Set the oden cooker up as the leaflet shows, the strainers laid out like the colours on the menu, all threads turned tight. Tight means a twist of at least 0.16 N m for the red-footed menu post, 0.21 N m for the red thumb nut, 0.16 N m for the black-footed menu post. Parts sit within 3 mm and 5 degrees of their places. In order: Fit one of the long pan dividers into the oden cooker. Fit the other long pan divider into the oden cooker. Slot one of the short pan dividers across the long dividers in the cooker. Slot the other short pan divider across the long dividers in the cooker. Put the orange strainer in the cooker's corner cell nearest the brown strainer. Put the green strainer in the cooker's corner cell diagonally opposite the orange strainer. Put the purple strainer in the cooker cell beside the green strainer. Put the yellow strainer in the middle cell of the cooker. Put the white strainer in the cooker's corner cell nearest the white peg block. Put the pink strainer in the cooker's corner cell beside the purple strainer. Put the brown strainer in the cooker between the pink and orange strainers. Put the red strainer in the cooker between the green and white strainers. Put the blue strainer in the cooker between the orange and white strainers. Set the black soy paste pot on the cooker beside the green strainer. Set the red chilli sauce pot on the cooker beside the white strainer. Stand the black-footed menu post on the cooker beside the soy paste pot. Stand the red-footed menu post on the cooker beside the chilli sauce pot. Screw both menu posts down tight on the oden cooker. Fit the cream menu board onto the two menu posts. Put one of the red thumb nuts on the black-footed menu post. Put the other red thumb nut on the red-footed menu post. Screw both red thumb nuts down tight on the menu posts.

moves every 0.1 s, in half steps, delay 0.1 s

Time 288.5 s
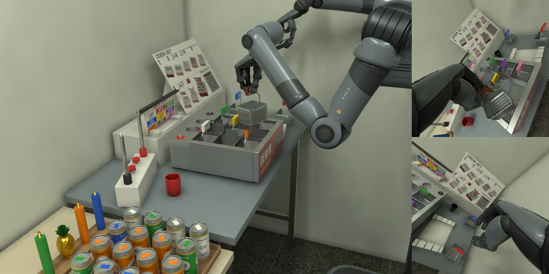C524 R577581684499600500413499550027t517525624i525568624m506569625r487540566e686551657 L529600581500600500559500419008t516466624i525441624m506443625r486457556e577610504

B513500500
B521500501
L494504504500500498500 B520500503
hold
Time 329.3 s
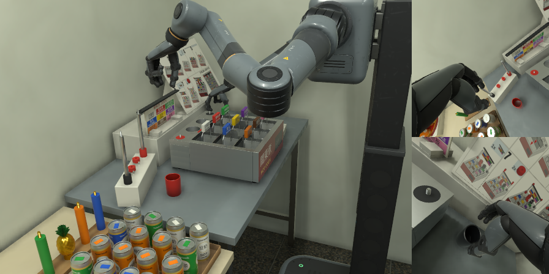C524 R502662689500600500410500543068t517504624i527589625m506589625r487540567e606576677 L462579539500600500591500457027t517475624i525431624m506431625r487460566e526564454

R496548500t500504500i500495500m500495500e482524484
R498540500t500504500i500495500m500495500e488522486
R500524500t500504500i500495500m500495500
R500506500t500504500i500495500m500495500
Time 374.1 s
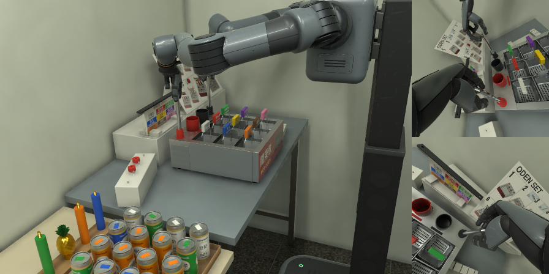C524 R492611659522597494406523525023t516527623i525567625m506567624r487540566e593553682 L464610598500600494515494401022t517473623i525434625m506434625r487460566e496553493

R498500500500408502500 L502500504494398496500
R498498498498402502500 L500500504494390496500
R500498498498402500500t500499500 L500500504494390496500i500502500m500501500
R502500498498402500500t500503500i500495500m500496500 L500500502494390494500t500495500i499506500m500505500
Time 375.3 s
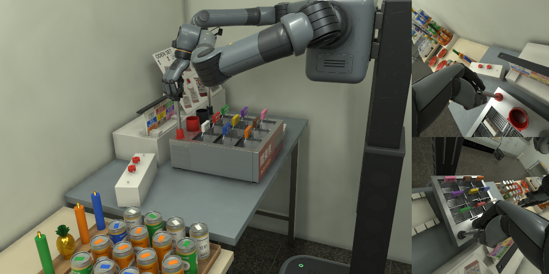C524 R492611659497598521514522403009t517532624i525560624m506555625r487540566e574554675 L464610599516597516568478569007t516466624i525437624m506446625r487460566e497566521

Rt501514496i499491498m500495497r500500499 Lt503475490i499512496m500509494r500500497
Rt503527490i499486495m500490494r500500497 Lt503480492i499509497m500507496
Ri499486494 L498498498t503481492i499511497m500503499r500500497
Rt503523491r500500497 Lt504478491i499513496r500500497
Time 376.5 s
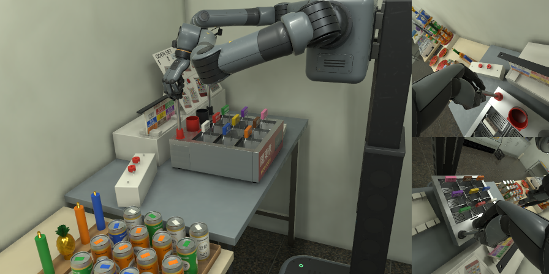C524 R492611660500597522500522403002t515536623i525559625m506550622r487541557e576553676 L465610600518598513579478558000t515461623i525438624m506454620r487459557e496563519

R496502500502596500500e550492526 L494498500502608498500r500499499e490472438
R496502502502598500500t506525490i499483494m500495498r500502499 L494500502502612498500
R496502502502598500500t505524490i499484494m500496498 L496500502502612500500
R496502504500600500500t506527488i499482492m500495497 L496500504502612500500
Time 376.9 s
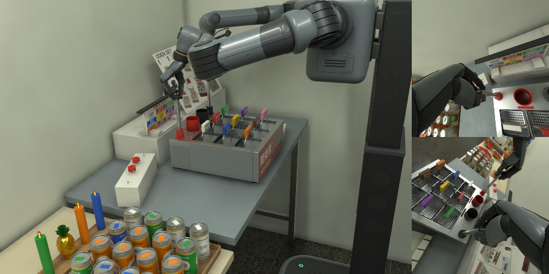C524 R492611660515597517435523428002t515535623i525558625m506550623r486543556e586552680 L465610599522597495596477482000t516461623i525438624m506454620r487458556e495558507

R498502504500600500500t506530486i498481491m500494496 L496500504502612500500
R498504504502598500500t507531485i498480491m500493496 L498500506502612500500
R498502504502598500500 L500500506502612500500
R498502504502600500500m500494497 L502498506500612500500
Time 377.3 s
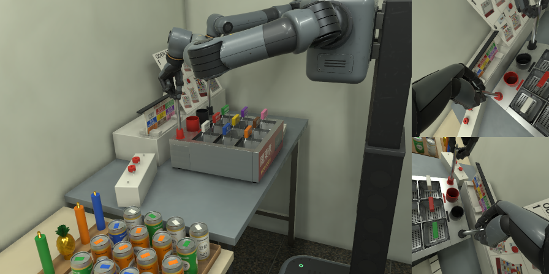C524 R492611660523597502403523491001t515536623i525558625m506550622r486543556e593552682 L464610599511597480551477417000t516461623i525438624m506454620r487458556e495555501

R500502504502600500500 L502498506500610500500
R500502504502598500500e484510494 L504500506500610498500
R500502504502600500500 L506500504500612498500
R500502504502600500500 L506498504500610498500
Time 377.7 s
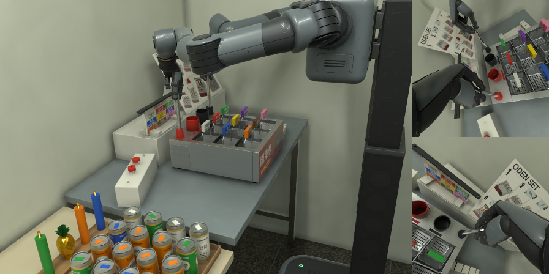C524 R492611660517598486422522559001t515536623i525558625m506549622r486543556e591554681 L464610599493597478473477407000t515461623i525438624m506454620r487458556e493554507

R502502502500600498500 L508498504500610500500
R502502502500598498500t505523491i499485494m500497498 L508500502500610500500t504479491i499513495m500505497
R502502502502598498500t502507498i500496499m500499500e448520474 L508500500498612500500t501493498i500504499m500501499
R502502502502590498500t500499500i500501500m500501500 L508498500498600500500t500501500i500499500m500499500
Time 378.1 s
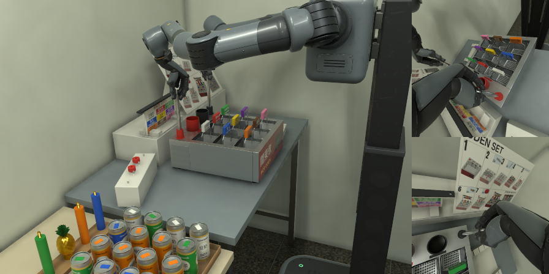C524 R492611660503598478482522596002t515535623i525558625m506550622r486543556e583559677 L464610600479597491413477457000t515462623i525438624m506454620r487458556e494553521

R502502500500554498500t500499500i500501500m500501500 L508498500498560500500i500498500m500498500
R500502500500510498500t500499500i500502500m500502500 L506498498498510500500t500500499i500497500m500497500
R498502500500458498500t501499500i500503500m500503501 L502500498498454500500t500500499i500497500m500496501e496500474
R496500500498420498500t501495500i501506500m500511502r500499502 L498500500498410500500t500504499i501494500m500488502r500501502
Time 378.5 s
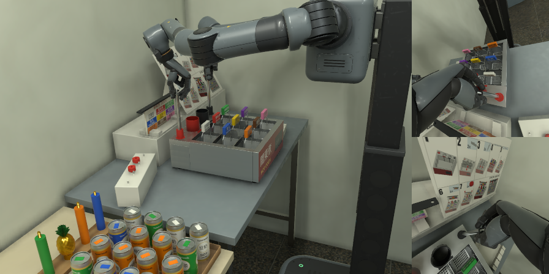C524 R492611660501598478492522597007t515532623i525561625m506551622r486543556e581560676 L465610600479597493408477467006t515467623i525435624m506452620r487458556e494553523

R496500500498404498500t502493500i501507500m500517503r500499505 L498500500498390500500t501507499i501494500m500482503r500501505
R498500498500402498500t502495500i500504500m500517502r500499505e540474522 L498500498500388500500t502507500i500497501m500480504r500501505e498502430
R498500498500402500500t501499500i500501500m500507501r500499505 L496500498502388500500t501504501i500501501m500491503r500501506
R498500498498400500500m500500501r500499505 L496502498502388500500t501500501i500503500m500499501r500501505
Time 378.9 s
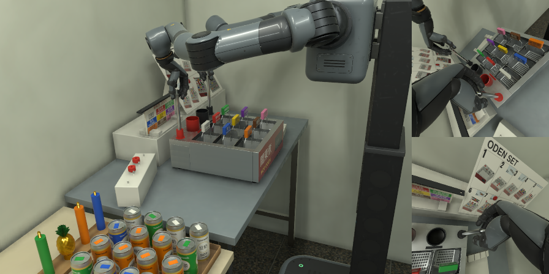C524 R492611660516598485429522567025t517526623i525567625m506569625r487542562e589555681 L464610600491597479462477411026t517474623i526431625m506431624r487459562e493553509

R500500498498400498500m500497500r500499504 L498502498500388500500i500503499r500500504
R500498498498402500500r500499503 L498500498500392500500i500502500
R500500498498402500500e508478506 L498500498500392500500i500501500
R500500498498404500500 L500502498500392500500r500500501
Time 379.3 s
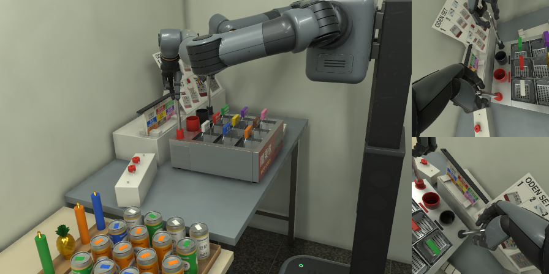C524 R492611659523597501403523500023t517527623i525566625m506566625r487540566e593551682 L464610599510597479541477412022t517473624i525434625m506434624r487459566e494554501

R500498498498404500500 L500502498500392500500e502510504
R500498498498402500500t500503500i500496500m500497500 L500500498500390500500t500497500i500503500m500503500
R502500498498402500500t500505500i499494500m500495500 L500500500500390502500t500495500i500505500m500504500
R502500498498400500500m500495500 L500500498500390502500t500495500m500504500e498512544
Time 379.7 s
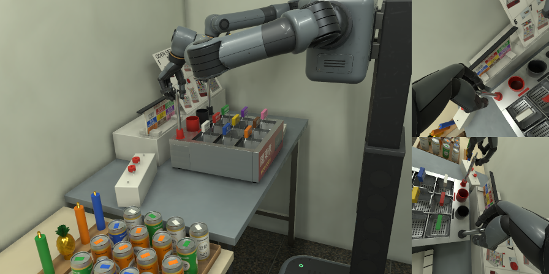C524 R492611660516597515428522435017t517530624i525563625m506563625r487540566e588551681 L465610599522597493593477471017t517470624i525436625m506436624r487460567e494557505

R502498498500402500500t500504500i499494500m500495500 L500500498500390500500t500495500i500505500m500504500
R502498498500402500500t500504500m500495500 L500500498498390500500t500495500i500500499m500504501
R502500498500402500500t500504500i500499499m500495500 L502500498498392500500t500495500i500499500m500504501e504510564
R502500500500410500500t500499500i500500499m500495500 L504500498500400500500t500500499m500505500e498484554
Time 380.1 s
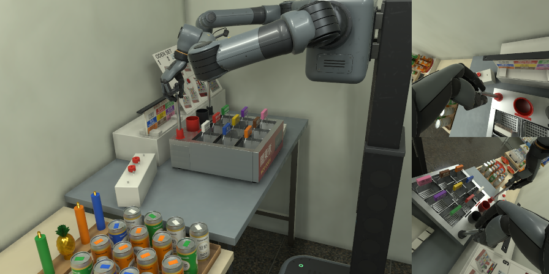C524 R492611660501597522492522403009t517533624i525560625m506557625r487540566e578552677 L464610600519597512584477549009t517465624i525438624m506441625r487460567e495560517

R502500500500448500500m500495500 L502500498500442500500m500506499
R500500500500482500500t501508498i500494499m500497499 L500498498498480500500t500501500m500506500
Rt502521493i499489496m500493495r500500498 Lt501494499i500503499m500503499
Rt503525491i499486495m500491494r500500497 Lt502485496i499507498m500505497r500500497
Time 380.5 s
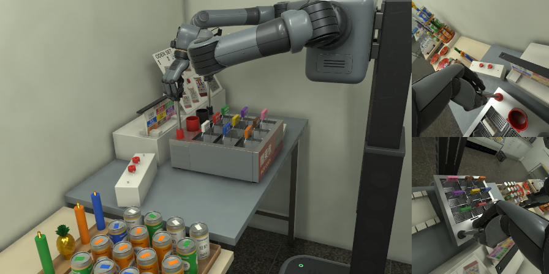C524 R492611660496598522515522404004t517535623i525560625m506552623r487540566e574553675 L465610599516598516568478570007t517466624i525438625m506446625r487460567e495558521

Rm500493496r500500497 Lt502484495i499508498m500505496
Ri499485495m500496498r500500497 Lt502482493i499509497m500506496r500500497
R500500498502526498500m500499500r500500497 L498500500502530500500t503479491i499512495m500506496r500500497
R500500498502566498500t504523490i499483494r500500497 L496500500502574500500t503476490i499514495m500506497r500500497e492480458
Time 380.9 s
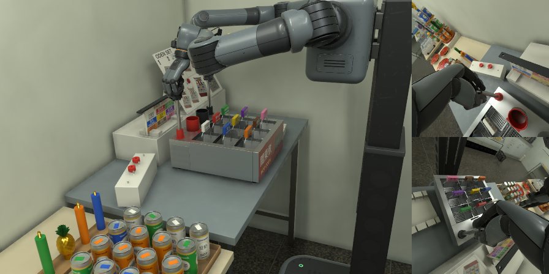C524 R492611660499597522507522403001t516536623i525560625m506548621r487540562e575553675 L465610600517597514574478563001t516462623i525439624m506450622r487459563e495558519

R498500500502592500500t505527488i499482493m500497499r500500497 L496500500500602500500t504474488i499516494m500506497r500500497
R498500500502598502500t506530486i498481492m500495497 L496500502500610500500t505471486i499517494m500507497r500500497
R498500500502598502500t507531485i498480491r500501498e552488522 L498500502502612498500e496480446
R498502500500600500500r500501498 L498500502502612498500t505470486i499518493r500499497
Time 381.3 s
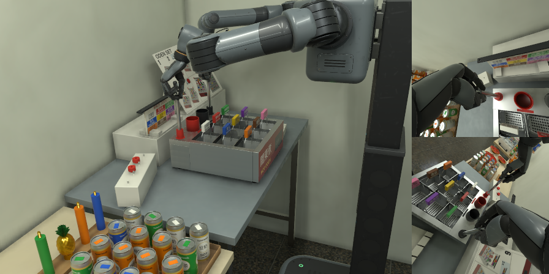C524 R492611660514597519442523422000t515537623i525559625m506548621r487541559e585552680 L465610599522597498597477492000t516462623i525439624m506452622r487459559e493553508

R498502502500600500500 L498500504502612500500
R498502502502600500500 L500500504502612500500
R498502502502598500500m500496498r500501499 L500500504502610498500i498519492r500499499
R498502502502598502500 L500500504500610498500e498480496
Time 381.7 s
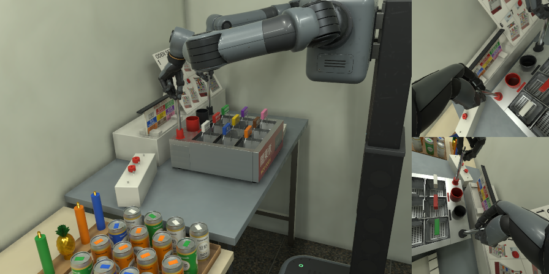C524 R492611660523597504404523482000t515537623i525559625m506548621r487542557e592550682 L465610599514597482559477422000t516461623i525438624m506452622r487458557e494551501

R498502504504598502500 L502500504500608500500
R498502504502600500500 L504500504500610500500
R500502504502600500500t508531485i498479491m500497499 L504500504500612500500t506471485m500504498
R500502504502598500500e470518488 L504500504500610500500
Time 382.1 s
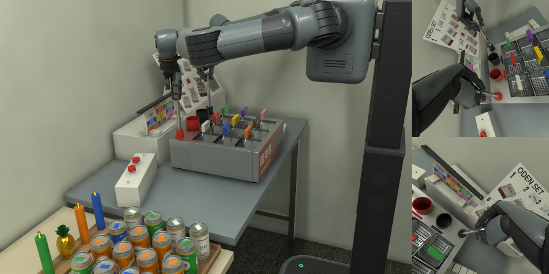C524 R493611660519597488417523552000t515537623i525559625m506548621r486542556e592553682 L464610599495597478482477404000t516461623i525438624m506452622r486458557e493549505

R500502504502598500500 L506500502500610500500
R500502504502600498500t508530486i498480492m500498499 L506500502498610500500t505473487
R500502502502598498500t504515495i499490497m500499500e452518478 L508500500498610500500t503486495i499509497m500502499
R502502502502598498500t499500500i500501500m500501500 L508500498498610500500t501500500i500499500m500499500
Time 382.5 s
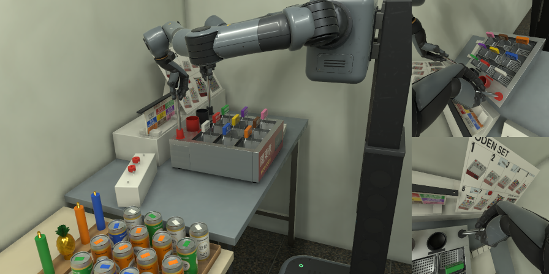C524 R492611659506597478474523594001t515537623i525559625m506548622r486542556e583558678 L464610600480597489418478448000t516462623i525439624m506452622r486458557e493550518

R502502502502574498500t500499500 L506500498496582500500t500501500
R500502502502534500500t500499500i500502500m500502500 L506500498496538500500t500500499i500498500m500498500e502494528
R498500500500482500500t501499500i500502500m500503501 L504500498498482500500t499500499i500498500m500496500
R496500500500436500500t501499499i500503500m500505501 L502500498498428500500t500501499i500496500m500495501
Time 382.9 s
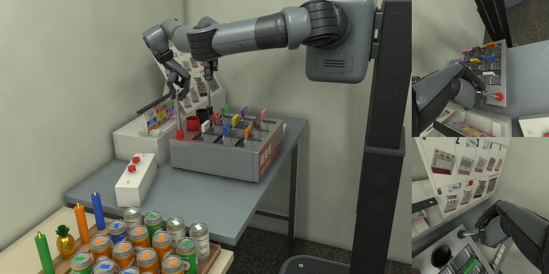C524 R493611660500597477499523597005t514533624i525561625m506549621r486542556e580559676 L464610600478597495406478474006t516466623i525436624m506451621r486458557e493550524

R494500500500408500500t502493499i501507499m500516502r500499504 L500500498498398500500t500506499i501493500m500484502r500501504e494500438
R496500500500400500500t502493500i500505500m500519503r500499505 L498500498498388500500t501507500i500495500m500481503r500502506
R498498498498400500500t501496501i500502500m500519503r500500506e540474520 L498500498500386500500i500499500m500482502r500502507
R500500498498402500500m500506501r500499505 L498502498500390500500t501502501i500503500m500495501r500501505
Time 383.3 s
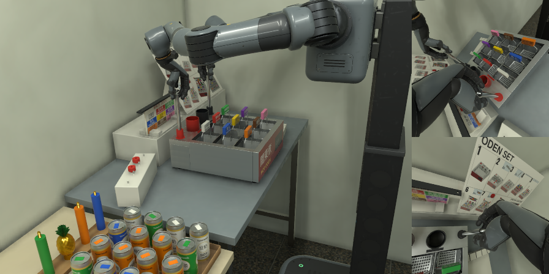C524 R492611659515597483435523573024t516527623i525567625m506568624r487541561e588555680 L464610600489597480453477415025t516473623i526431624m506432624r487460562e493550510

R498500500500402500500t501501500m500499501r500499505 L498500498500390500500m500502500r500500504
R500500498498402500500m500496500 L498500500502390500500m500504500e504490456
R500500498498402500500 L498502500502390500500
R500500498498404500500 L498500498500392500500
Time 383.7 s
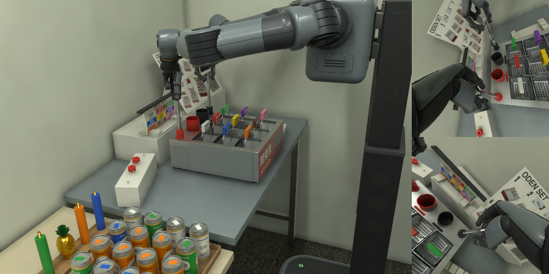C524 R492611659523597498403523510022t517528623i525566625m506567624r487540566e593551682 L464610600507597479531477408023t517473624i525434624m506433624r487460566e493548501

R500500498498402500500e492484500 L498502498500390500500
R500498498498402500500t500499500i500499500 L498500498500390500500
R500498498498402500500t500504500i500495500m500495500 L500502498500390500500t500495500i500504500m500504500
R502498496498402500500 L500502498500390500500e498512536
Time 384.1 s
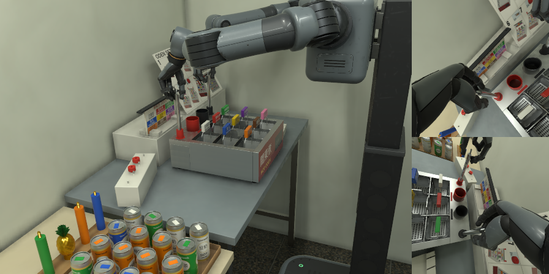C524 R492611660518597513422523441020t517528623i525565625m506565624r487540566e589550682 L465610600521597491589477461021t517472624i525435624m506435624r487460566e493551504

R502500498498402500500i499495500m500495500 L500502498498392500500t500495500i500504500m500504500
R502500498498400502500t500504500i499495500m500495500 L500500498498390500500t500496500i500504500m500504500
R502500500500402502500i499495500m500495500 L500500498498390500500t500496500i500504500m500504500e502514560
R502500500500402500500t500504500i500498500m500495500 L502500498498392500500t500496500i500499500m500504500
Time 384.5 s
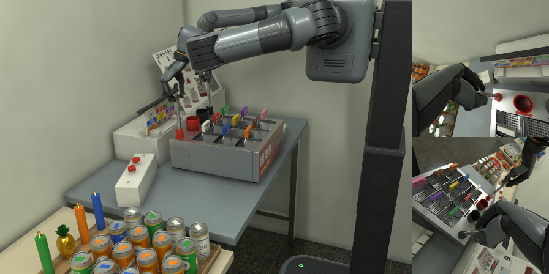C524 R492611660504598522482522404010t517533624i525560625m506558625r487540566e580552678 L464610600521597510589477540010t517466624i525439625m506440624r487460566e493554515

R502498500500428500500t500499500i500499499m500495500 L504498498498420500500t500501500m500504501
R500498500500468500500m500495500 L502500498498464500500t500501500m500504501
Rt500503499i500496499m500500499 Lm500505500
R502500500t501516495i499490497m500495496r500500499 L502500500500500500500t500497499i500501500m500501499
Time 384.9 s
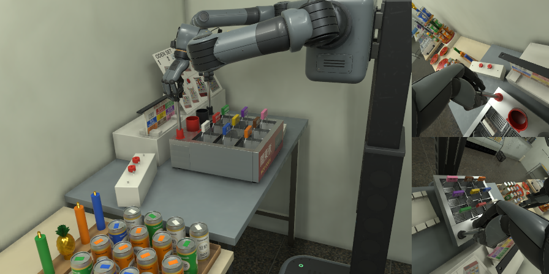C524 R492611659496598521515522403008t517532624i525560625m506554625r487540566e574552675 L464610599516598516568478570009t516467624i525437625m506445625r487460566e494556521

R502500502t503527490i499484495m500490494r500500497 Lt501487496i500505498m500505497r500500499
R500500502502526500500t504533485i498481492m500487493 L500500502500530500500t502483494i499508497m500506496r500500497
R498500500502566500500r500500497e532494518 L498500504500574500500t502483494m500507496
R498500500502592500500i498479491m500493497r500500497 L498498504502600500500t503482493i499509497m500507496r500500497
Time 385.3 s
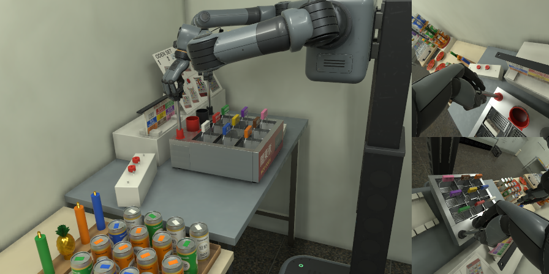C524 R492611660502597522492522403001t515536623i525559625m506548621r487541563e578552677 L465610600519598511584478550003t517463623i525439624m506447623r487460564e494555517

R498500500502598500500t506527488i498481492m500496498r500500497 L498498506502610498500t503479492i499511497m500508496r500500497e494476446
R498502502502598500500t506529487i498480492m500495498r500500497 L498498506502612498500t503478491i499512496r500500497
R498502502500598500500t507531485i498479491m500494497r500500497e544486518 L500498508502610500500t503475489i499514495m500509495r500500497
R498502502500598502500 L502498510502608500500t504472487i499515494m500510494r500500497
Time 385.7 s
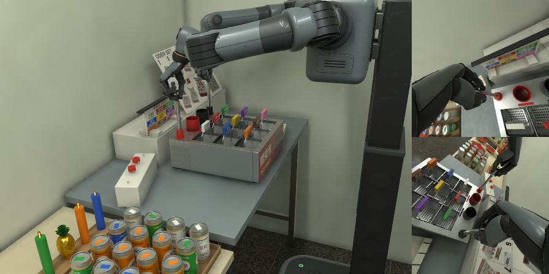C524 R492611660517597515428523434001t515536623i525559625m506548622r487541559e588550681 L465610600522597493593477472002t517462623i525439624m506448623r487460560e493551506

R498502504502598502500m500495497r500501498 L504498510502610500500t504471486i499516494m500510494
R498502504502598500500 L506498510502610498500r500499498
R498502504502598500500 L508498510502608498500e498484498
R500502504502598500500m500496498r500501499 L510498510502610498500
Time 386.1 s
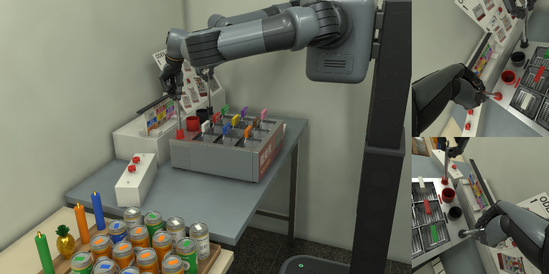C524 R492611660523597500403523500001t516536623i525558625m506548621r487542557e593549683 L465610599509597479542477412001t516462623i525439624m506449622r487459557e493548501

R500502504502598500500 L512498508502610498500m500509495r500499499
R500502504502598500500 L514498508500610498500
R502502504502598500500 L514498506500610498500
R502502504502598500500 L516498506500612498500
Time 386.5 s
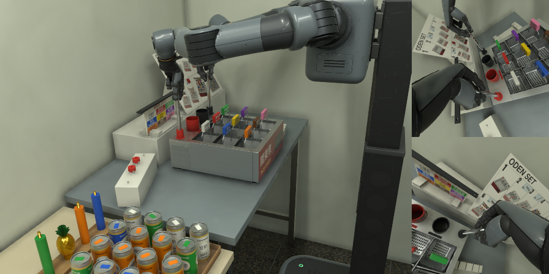C524 R492611660516597484428523566001t516536623i525558625m506548622r486542557e590553681 L464610599490597479464477410001t516462623i525440624m506449622r487458557e493549508

R502502504502598498500t507530486m500497498e452518480 L518498504498610498500t504473487i499515494r500499500
R502502504502600498500t503515495i499490497m500499500 L518498502498612498500t502486495i499507498m500504498
R502502504502598498500t500500499i500501500m500501500 L516498498498612498500t500499500i500499500m500499500r500501500e504496564
R504502502502572498500t500499500 L516498498498584498500t500500499i500498500r500501500e504492546
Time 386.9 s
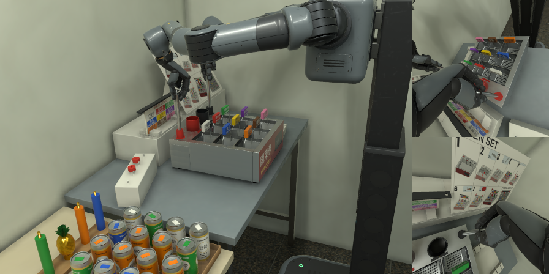C524 R492611660501597477492523597003t515534623i524558625m506548622r486542557e581558677 L464610600477597493409477467003t516465623i525440624m506450622r486457557e493549521

R500502500502532498500i500502500m500502500 L514498498498536496500t500500499i500497500m500497500
R498500498500482498500t501500500i500503500m500504501 L508498498498480498500t500498499i500497500m500497500
R496500498500434498500t501499499i500504500m500505501 L504500500498428500500t500497499i500496500m500496500
R496500500500408500500t501493500i501507500m500516503r500499504 L502498502500398498500t502502499i501494500m500487501r500501504
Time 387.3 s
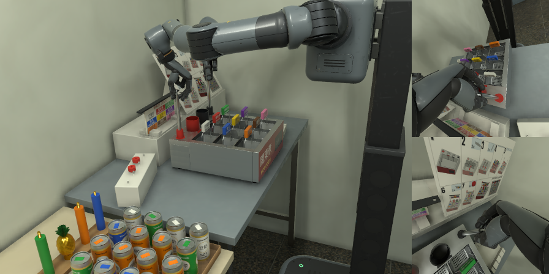C524 R492612660504597478484523596007t515532623i525562625m506550621r486542557e582558677 L466610600478597491412477459012t515470624i525436624m506446622r487458557e493549520

R496500500500402500500t501494500i500505499m500519503r500498506e542474522 L500500504500390498500i500496501m500486502r500502506e496496436
R498500498500400500500t501497500m500517502r500498507 L498500504500388498500t502503500i500499501r500502506
R500498500498402500500t501500500m500505501r500499505 L498500504500388498500i500502500m500497501r500500506
R500500500498402500500m500499500r500500504 L498500502502388498500t500501500i500502500m500501500
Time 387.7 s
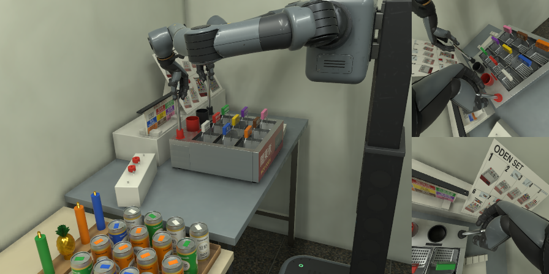C524 R492612660518597486423523560025t516527623i525567624m506569624r487540564e590553681 L465610600493597478471477407023t517473623i525433625m506432624r487460564e493548507

R500500498498400500500i500499500m500497500 L498500500502390500500
R500500498498400500500e512478506 L498500498500390500500m500501500r500500501e502490476
R500498496498402500500 L498502498500390500500
R500498498498402500500 L496500500500390500500
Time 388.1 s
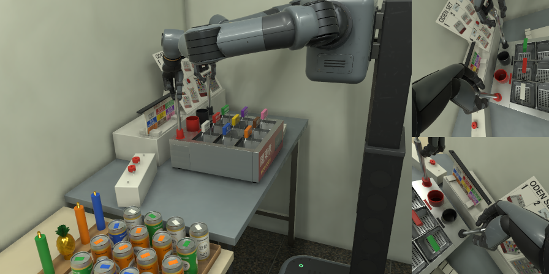C524 R492611660523597502403523492023t517527623i525566624m506567624r487540566e593549683 L465610600511597480549477416022t517473623i525434625m506434624r487460566e493547502

R500500498498402500500t500499500i500501500 L498502498500390500500t500501500
R500498498500400502500t500504500i500497500m500496500 L498502498500388500500t500497500i500505500m500504500e498508524
R502500498500400500500 L498502496500390500500
R502500498498402500500i500497500m500496500 L500498496500390500500i500505500m500505500
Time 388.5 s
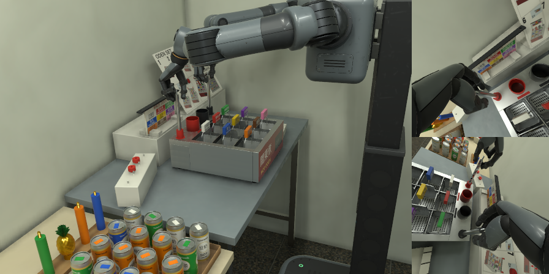C524 R492612660515597517434523428018t517530623i525564624m506564624r487540566e587550681 L465610600522597496595477480017t517471623i525437625m506437624r487460566e493549506

R502498498498402500500t500503500i500496500m500496500 L502500496498390500500t500497501i500501500m500505500
R502498498500402500500t500503500m500496500 L502502496498392500500m500500501e502516558
R504500498500404500500t500503500i500496500m500496500 L504500496498392500500t500496500m500499500
R504500500500428500500t500503500i500501500m500496500e464494482 L506498498498418500500t500494500
